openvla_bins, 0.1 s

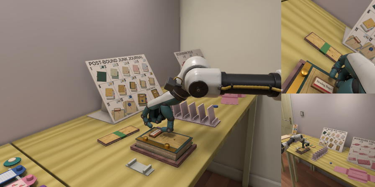R 52 119 609, -4 98 20, -77 -16 62, 20, tips 17 23 106, 17 71 108, 7 44 74, -10 40 65, -22 39 57. Base. Camera 1092, -5 -97 -25

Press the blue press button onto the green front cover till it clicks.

133 118 131 137 133 136 54 128 128 128 128 128 128 128 128 128 128 128 128 128 128 129 128 128 128
